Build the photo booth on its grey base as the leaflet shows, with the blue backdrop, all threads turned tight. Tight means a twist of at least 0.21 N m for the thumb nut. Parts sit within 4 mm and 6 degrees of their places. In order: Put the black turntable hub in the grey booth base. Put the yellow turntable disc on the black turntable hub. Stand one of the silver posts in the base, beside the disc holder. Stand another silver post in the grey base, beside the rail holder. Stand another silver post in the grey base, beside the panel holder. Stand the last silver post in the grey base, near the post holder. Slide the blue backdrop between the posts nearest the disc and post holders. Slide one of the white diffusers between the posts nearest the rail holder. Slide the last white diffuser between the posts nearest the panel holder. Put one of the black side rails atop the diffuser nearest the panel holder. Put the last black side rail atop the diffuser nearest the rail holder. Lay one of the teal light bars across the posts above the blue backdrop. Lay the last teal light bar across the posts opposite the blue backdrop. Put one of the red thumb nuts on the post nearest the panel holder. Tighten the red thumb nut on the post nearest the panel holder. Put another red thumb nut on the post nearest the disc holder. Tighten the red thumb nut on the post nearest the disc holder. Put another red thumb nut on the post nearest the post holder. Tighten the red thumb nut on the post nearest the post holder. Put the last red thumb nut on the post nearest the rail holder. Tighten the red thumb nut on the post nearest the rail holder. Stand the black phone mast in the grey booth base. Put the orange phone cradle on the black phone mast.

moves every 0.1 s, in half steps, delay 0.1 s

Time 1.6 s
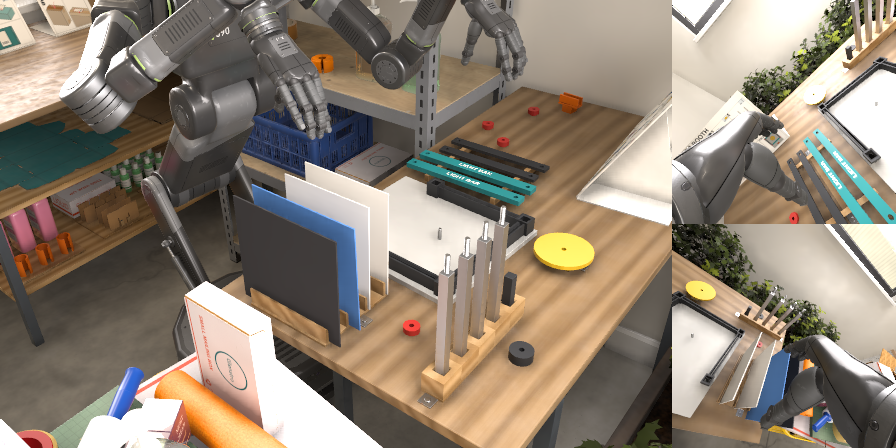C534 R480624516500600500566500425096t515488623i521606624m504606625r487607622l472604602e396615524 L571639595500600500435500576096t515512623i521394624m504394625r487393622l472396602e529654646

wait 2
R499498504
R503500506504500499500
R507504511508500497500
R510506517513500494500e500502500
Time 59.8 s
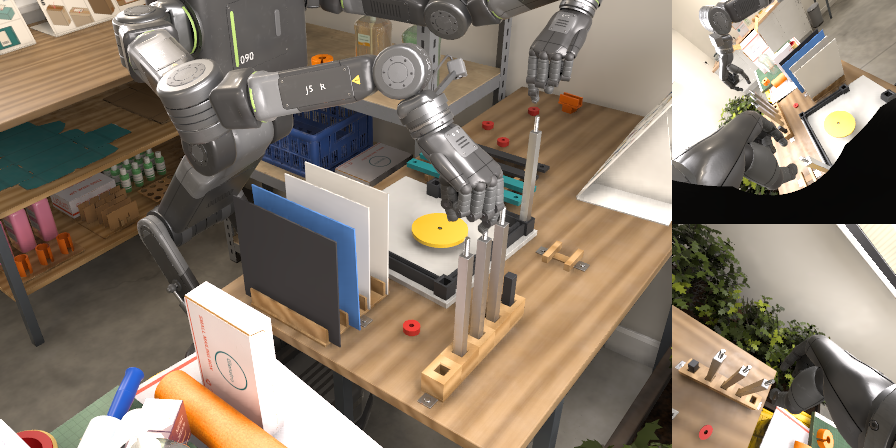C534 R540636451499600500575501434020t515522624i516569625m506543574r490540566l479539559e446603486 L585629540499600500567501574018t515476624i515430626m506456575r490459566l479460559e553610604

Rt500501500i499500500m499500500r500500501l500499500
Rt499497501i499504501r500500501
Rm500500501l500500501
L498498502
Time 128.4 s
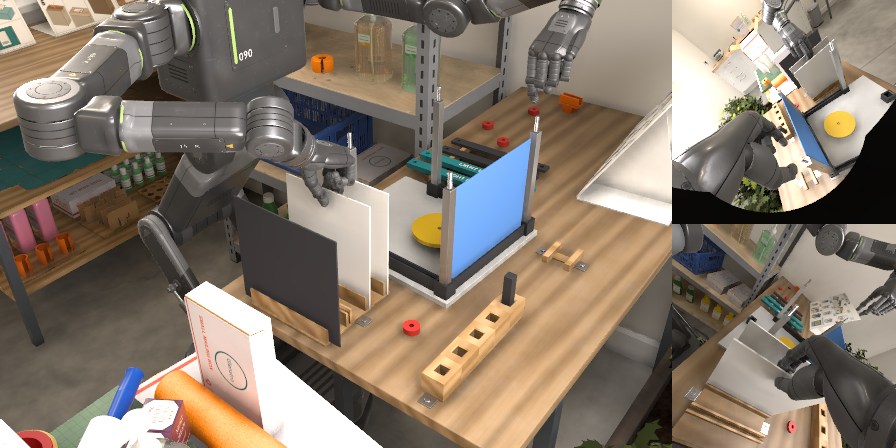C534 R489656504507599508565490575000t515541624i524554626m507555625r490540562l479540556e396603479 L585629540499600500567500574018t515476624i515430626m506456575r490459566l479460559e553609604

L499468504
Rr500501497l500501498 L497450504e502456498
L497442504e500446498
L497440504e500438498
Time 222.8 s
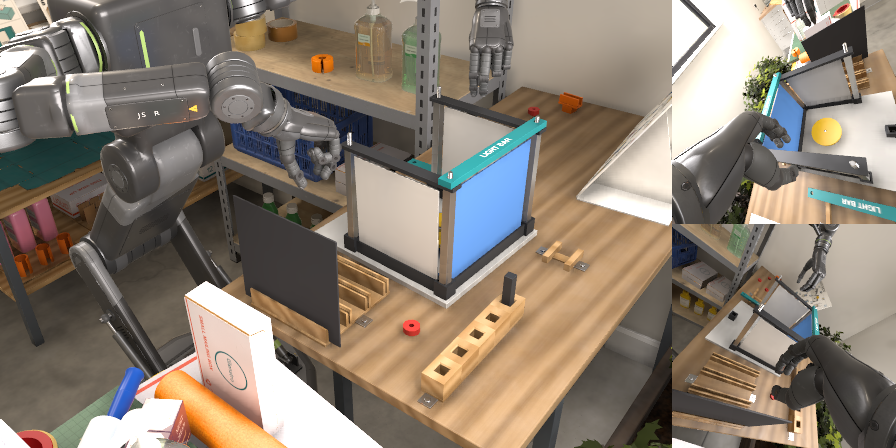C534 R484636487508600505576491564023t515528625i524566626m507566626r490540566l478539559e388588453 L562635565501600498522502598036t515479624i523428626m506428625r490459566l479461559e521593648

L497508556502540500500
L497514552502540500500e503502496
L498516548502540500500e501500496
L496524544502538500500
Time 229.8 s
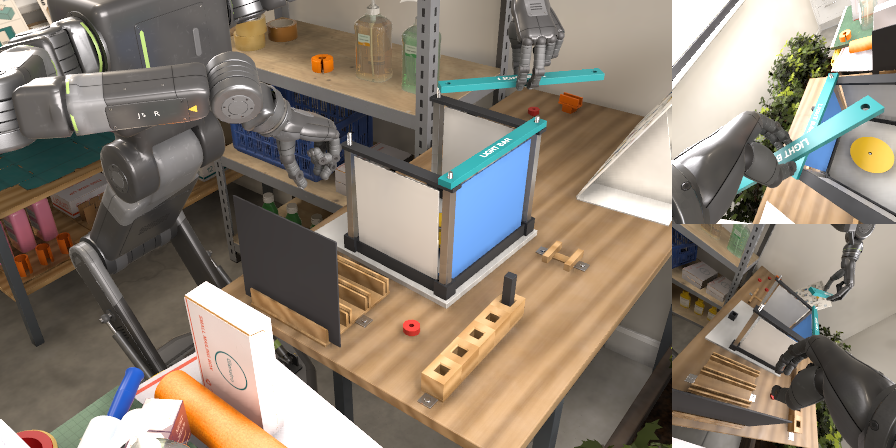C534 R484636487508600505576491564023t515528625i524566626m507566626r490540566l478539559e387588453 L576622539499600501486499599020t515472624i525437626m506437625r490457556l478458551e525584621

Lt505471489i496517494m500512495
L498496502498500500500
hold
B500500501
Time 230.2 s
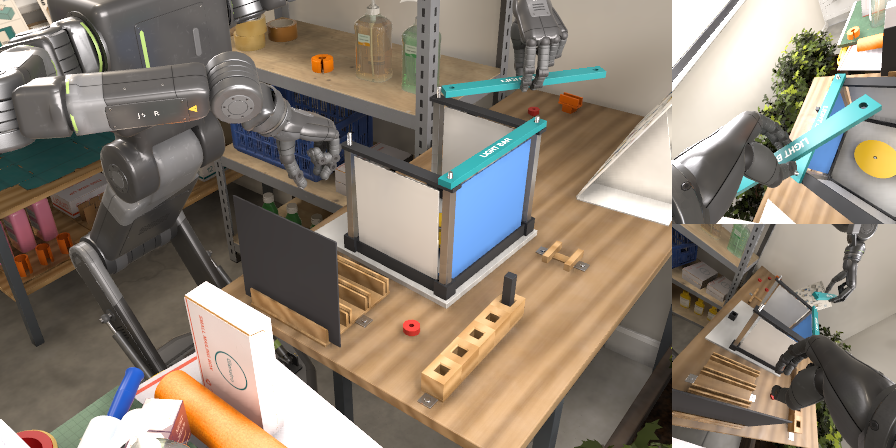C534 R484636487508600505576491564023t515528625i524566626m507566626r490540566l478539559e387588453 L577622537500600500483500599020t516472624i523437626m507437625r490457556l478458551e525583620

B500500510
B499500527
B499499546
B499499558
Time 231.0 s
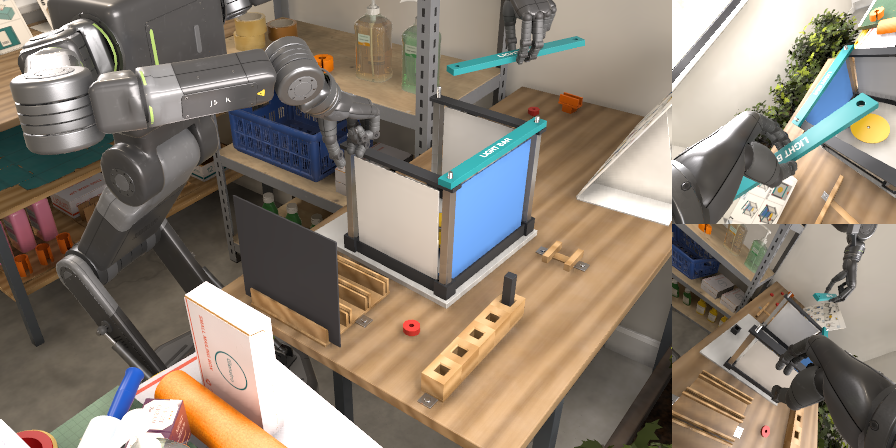C534 R500636504507600506562491578023t515528625i524566626m507566626r490540566l478539559e412588451 L581622572500600500464500593020t517472624i523437626m507437625r490457556l478458551e514583643

hold
Lt502471489
hold
hold
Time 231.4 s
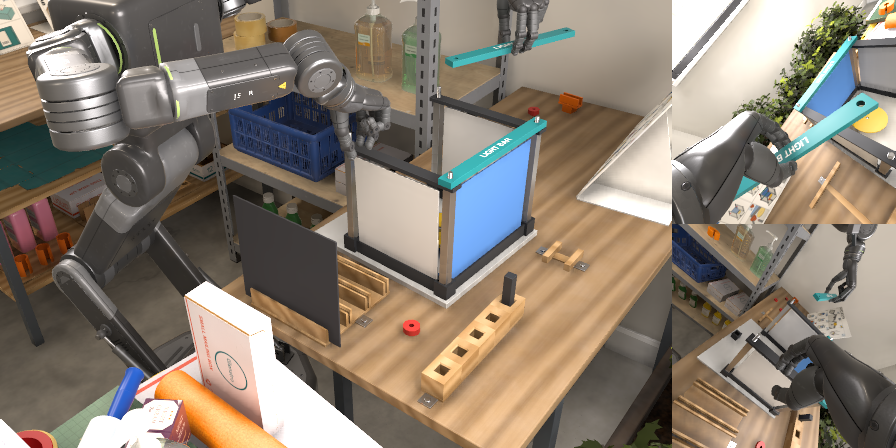C534 R503636509507600506558491581023t515528625i524566626m507566626r490540566l478539559e417588452 L580622580500600500460500592020t517472624i523437626m507437625r490457556l478458551e511583648

L496496501
hold
hold
hold
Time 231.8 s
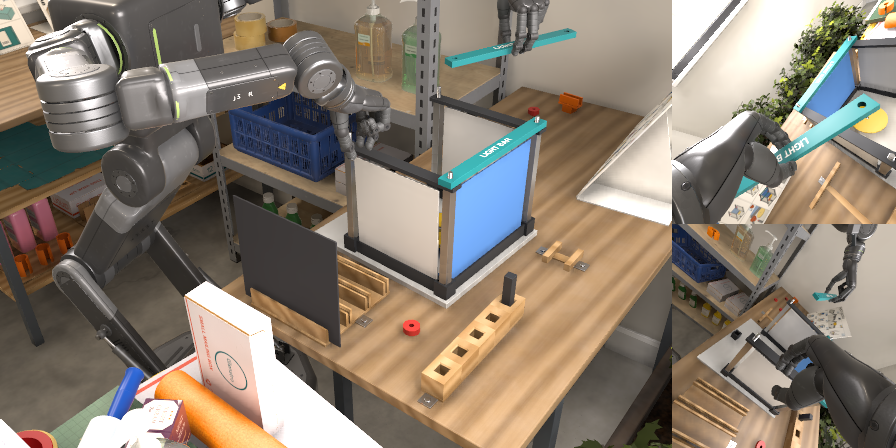C534 R503636508507600506558491581023t515528625i524566626m507566626r490540566l478539559e417588452 L580622580500600500460500592020t516472624i523437626m507437625r490457556l478458551e511583648

L471502488500496500500
L443508476500490500500
L414512466500484500500
L398514460500480500500
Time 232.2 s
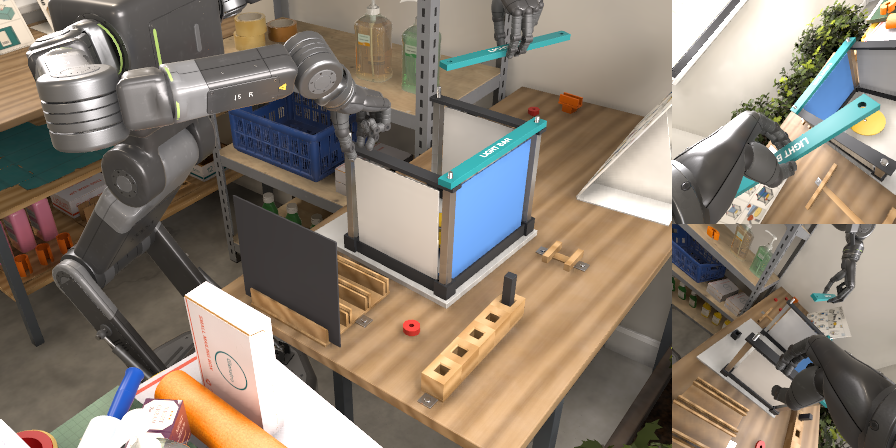C534 R503636508507600507558491581023t515528625i524566626m507566626r490540566l478539559e417588452 L576623578500600500457500590020t516472624i523437626m507437625r490457556l478458551e509583651

L389516453500480500500e477472533
L387518453500480500500
L388518451500480500500
L389518453500478502500
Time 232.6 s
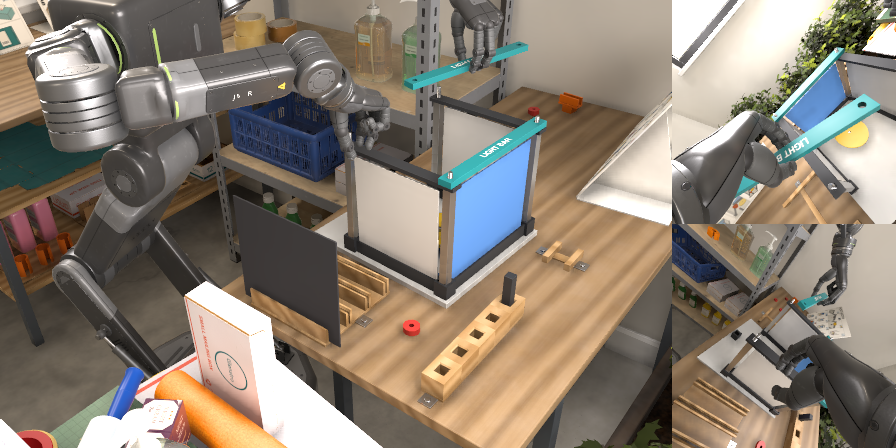C534 R503635509507600507558491581023t515528625i524566626m507566626r490540566l478539559e417588452 L555627569500600500445500584020t516472624i523437626m507437625r490457556l478458551e505578659

L389518453500478502500
L393518456500478502500
L404518461500482500500
L422518467500484500500e505476464
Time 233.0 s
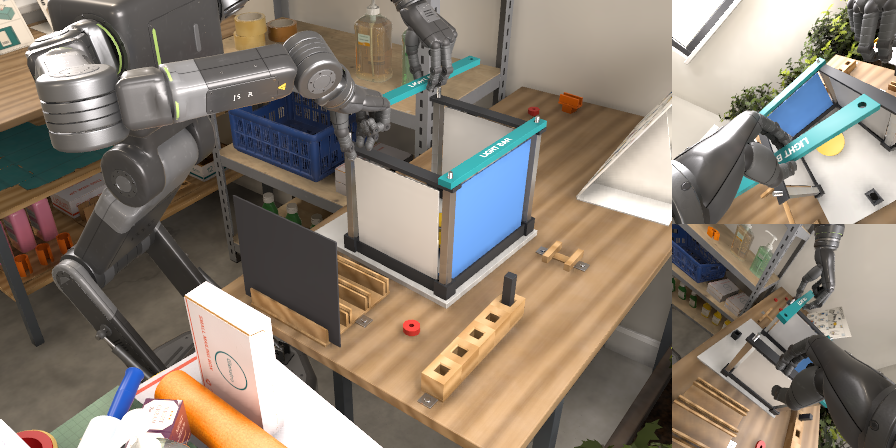C534 R503636508507600507558491581023t515528625i524566626m507566626r490540566l478539559e417588452 L534631560500600500434500575020t516472624i523437626m507437625r490457556l478458551e504573656

L448522479e506486473
L471526490500496502500e507500481
L488520498500498502500e505506493
hold
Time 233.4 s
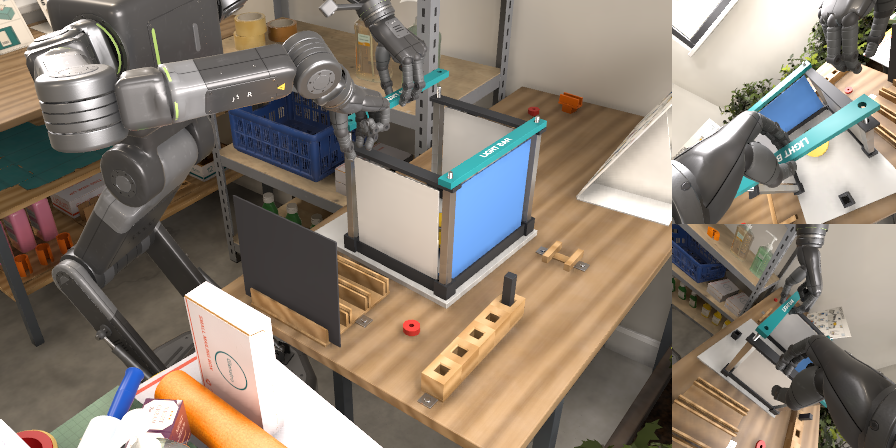C534 R503636508507600507558491581023t515528625i524566626m507566626r490540566l478539559e417588452 L523635555500600500429500570020t516472624i523437626m507437625r490457556l478458551e505571651

hold
hold
hold
hold
L502500502498502500500t502471490i499517494
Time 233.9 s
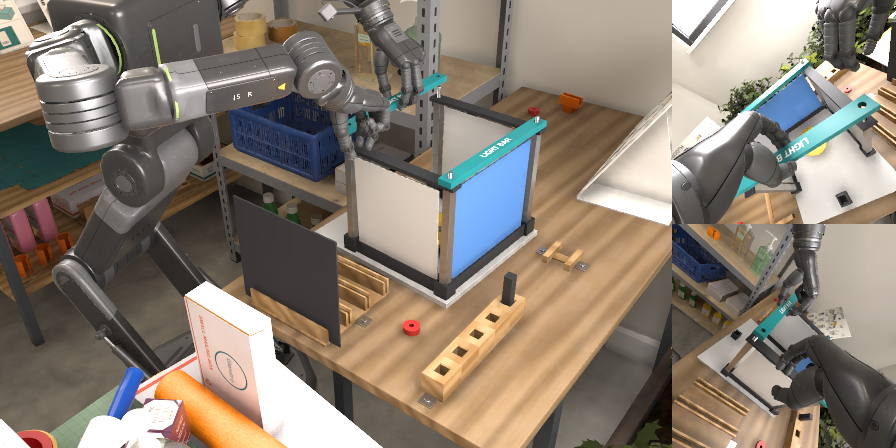C534 R503636508507600507558491581023t515528625i524566626m507566626r490540566l478539559e417588452 L522637556500600500428500570020t516472624i523437626m507437625r490457556l478458551e506571651

L501502504496504501500
L501506504
L498508502
L498510502
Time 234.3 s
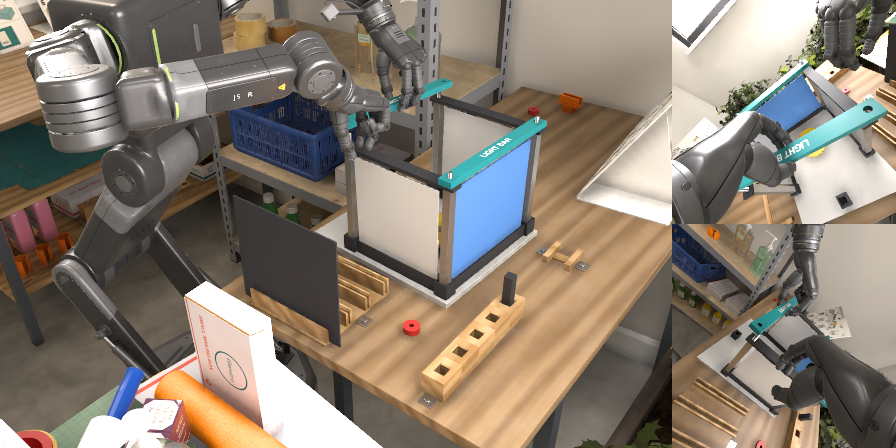C534 R503636508507600507558491581023t515528625i524566626m507566626r490540566l478539559e417588452 L523638556499600498430501571020t514472624i525438626m507437625r490457556l478458551e506572652

L498510500
L498510500
L498514502
L498498502
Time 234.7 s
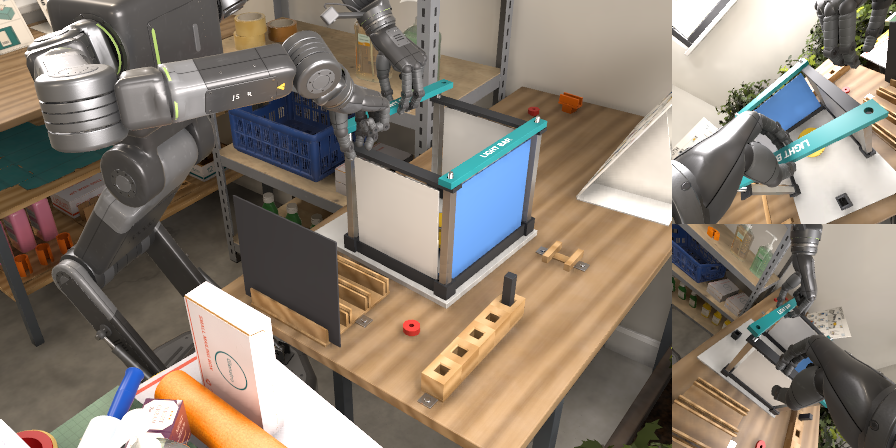C534 R502635508507600507558491581023t515528625i524566626m507566626r490540566l478539559e417588452 L523639556500600498430502571020t514472624i525438626m507437625r490457556l478458551e506573652

Lt505471489m498512495
hold
hold
L498498502
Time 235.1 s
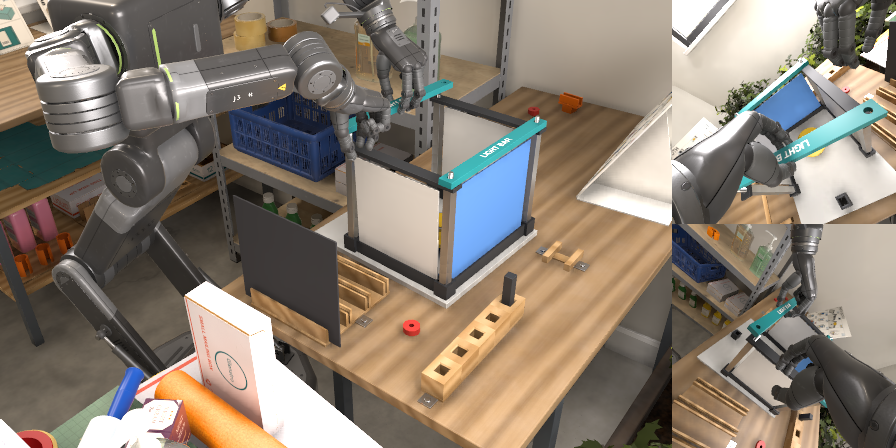C534 R503636508507600507558491581023t515528625i524566626m507566626r490540566l478539559e417588452 L523639556499600498430501571020t514472624i525438626m506437625r490457556l478458551e506573652

hold
hold
L498492502
L498488502
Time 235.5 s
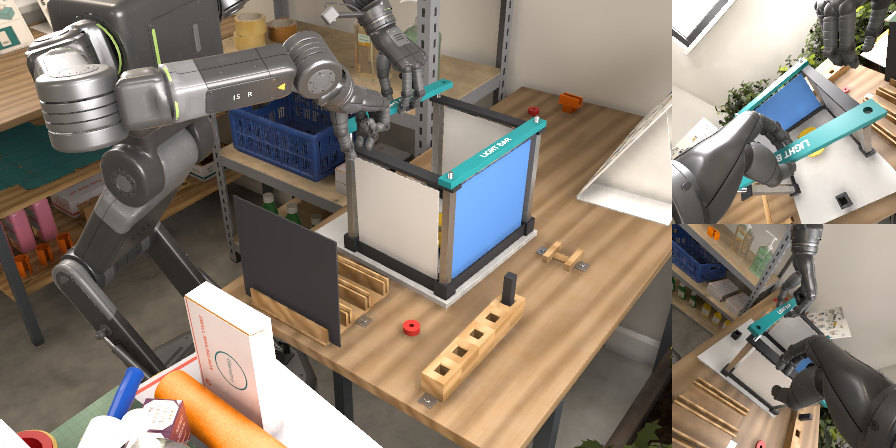C534 R503636508507600507558491581023t515528625i524566626m507566626r490540566l478539559e417588452 L523639556499600498430501571020t514472624i525438626m506437625r490457556l478458551e506573652

L498488500
hold
hold
Lt506471489
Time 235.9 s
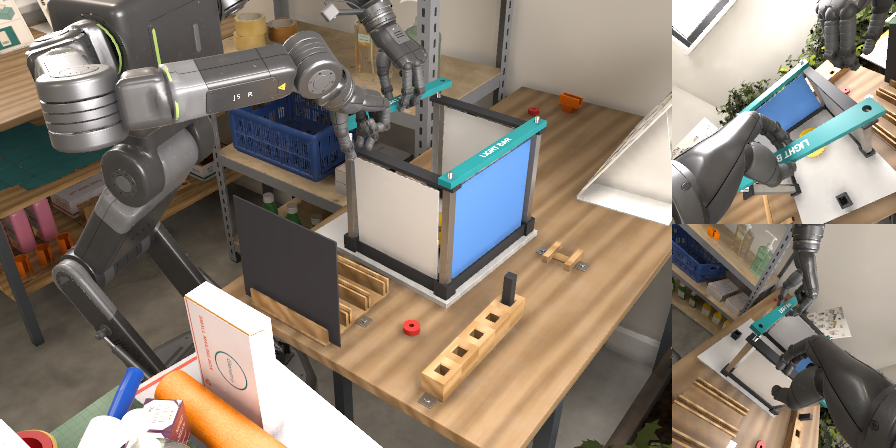C534 R503636508507600507558491581023t515528625i524566626m507566626r490540566l478539559e417588452 L523637556499600498430501571020t515472624i525438626m506437625r490457556l478458551e506573652

hold
hold
L498498502500498500500
L498498502502492498500
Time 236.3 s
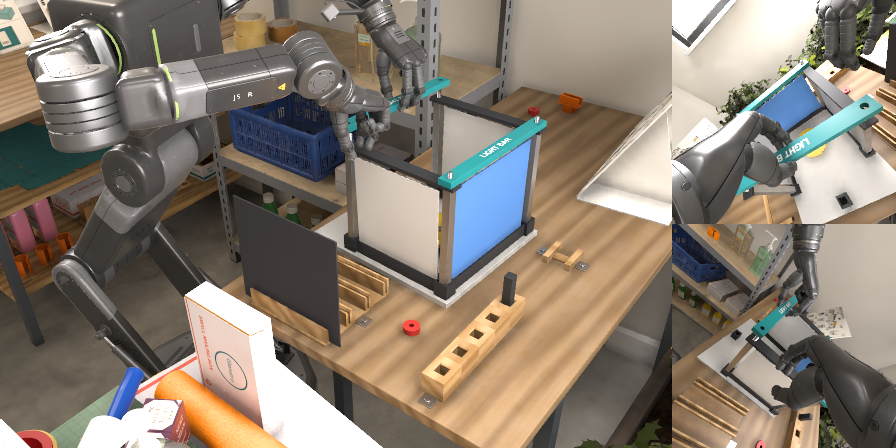C534 R503636508507600507558491581023t515528625i524566626m507566626r490540566l478539559e417588452 L523637556499600498429501571020t516472624i525438626m506437625r490457556l478458551e506573652

L498500500504490499500
L498500498504492499500
L498502500502494500500
L498504502
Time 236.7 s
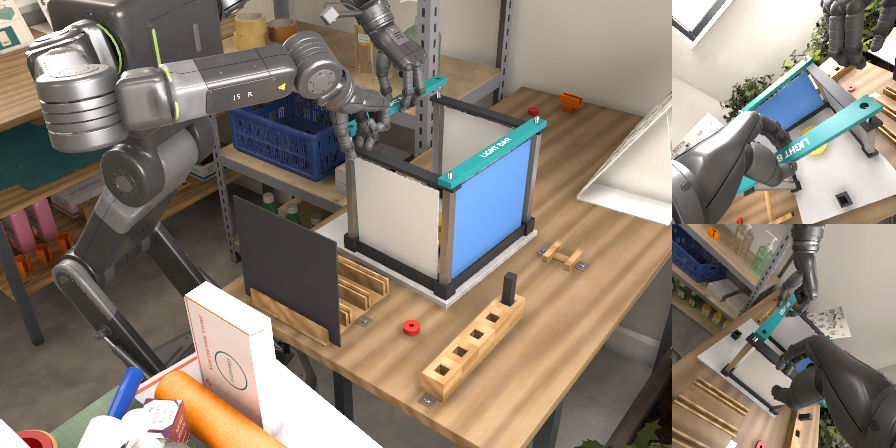C534 R503636508507600507558491581023t515528625i524566626m507566626r490540566l478539559e417588452 L523638556500600500426500567020t516472624i525438626m506437625r490457556l478458551e506572650

L498508502
L498510502
L498512502
L498498500500500500500
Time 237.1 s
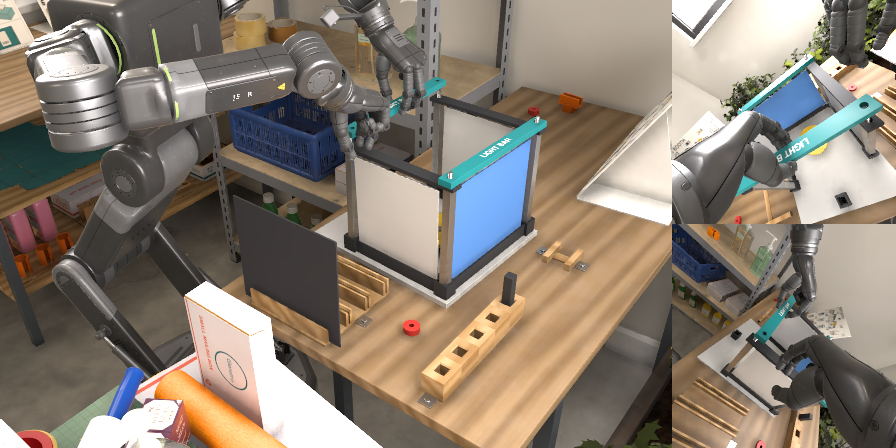C534 R503635508507600507558491581023t515528625i524566626m507566626r490540566l478539559e417588452 L523639556500600500425500566020t516472624i525438626m506437625r490457556l478458551e506572650

hold
Lt504471489i496517494m500511496
L498498502
hold
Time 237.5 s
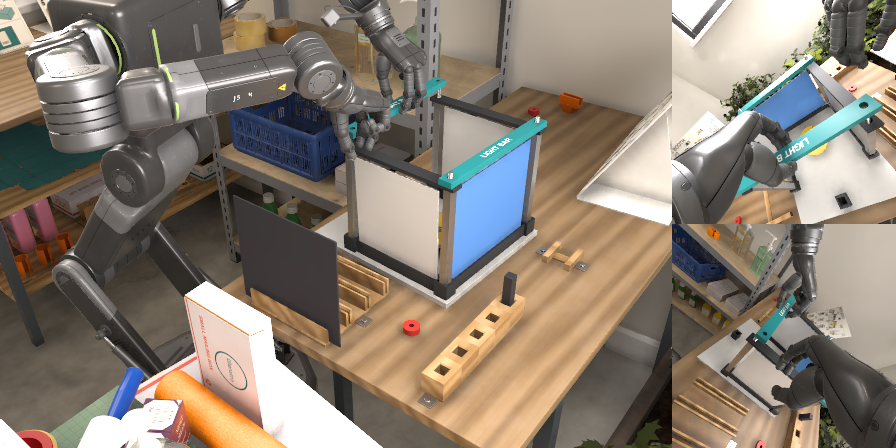C534 R503636508507600507558491581023t515528625i524566626m507566626r490540566l478539559e417588452 L523639555500600500425500566020t516472624i524437626m507437625r490457556l478458551e506573650

hold
hold
L500492502
L500488502
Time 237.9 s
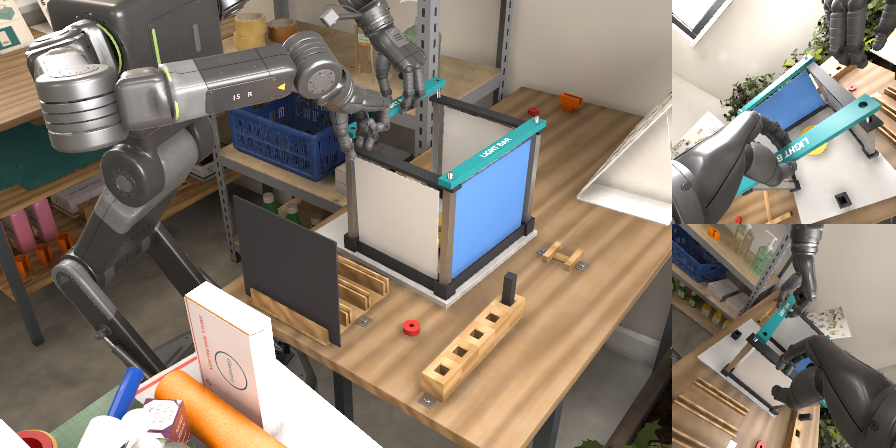C534 R503636508507600507558491581023t515528625i524566626m507566626r490540566l478539559e417588452 L523639556500600500425500566020t516472624i523437626m507437625r490457556l478458551e506573650

L498488502
hold
hold
hold
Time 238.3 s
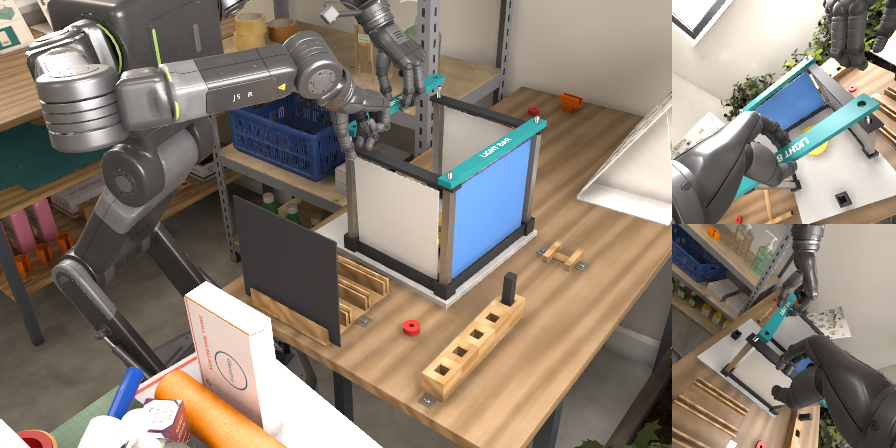C534 R503636508507600507558491581023t515528625i524566626m507566626r490540566l478539559e417588452 L523637556500600500425500566020t517472624i523437626m507437625r490457556l478458551e506572650

Lt503471489
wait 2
L498498500500502500500
L500498500500506500500
L500500500498510500500
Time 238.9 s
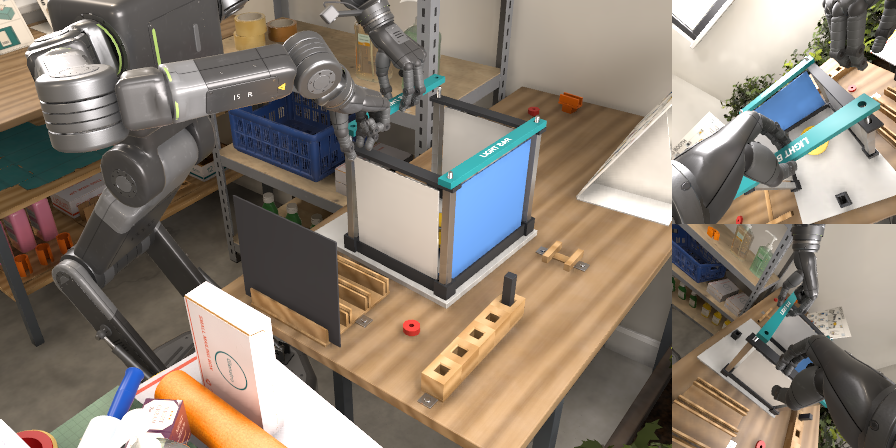C534 R503636508507600507558491581023t515528625i524566626m507566626r490540566l478539559e417588452 L523637556500600500426500567020t516472624i523437626m507437625r490457556l478458551e506572650

L500500502498510500500
L498502502498508500500
L498506502
L496508499
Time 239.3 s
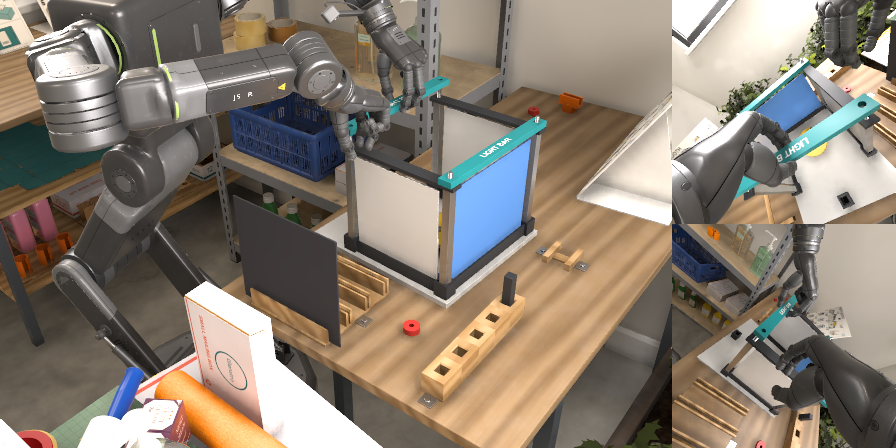C534 R503636508507600507558491581023t515528625i524566626m507566626r490540566l478539559e417588452 L523638556500600499430501571020t516472624i523437626m507437625r490457556l478458551e506573652

L496510499
L498510500
L498510502t502471489
L498510502
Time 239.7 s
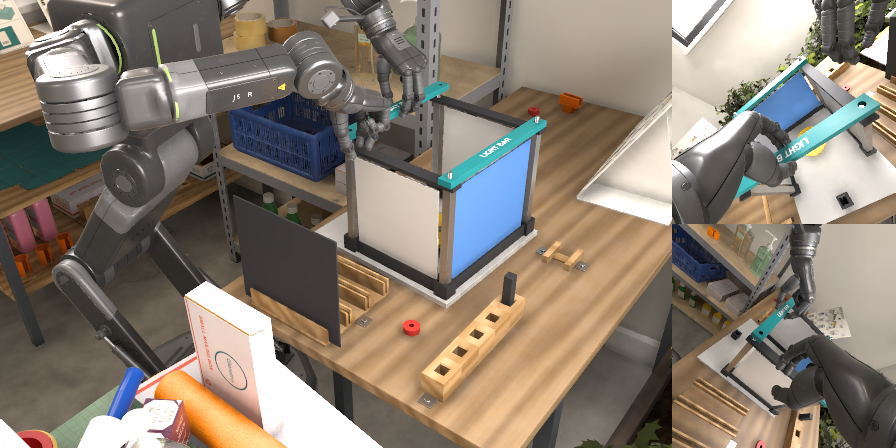C534 R503636508507600507558491581023t515528625i524566626m507566626r490540566l478539559e417588452 L523641556500600499430501571020t516472624i523437626m507437625r490457556l478458551e507575651

L498510502
L498510502
L498510500
L498510500
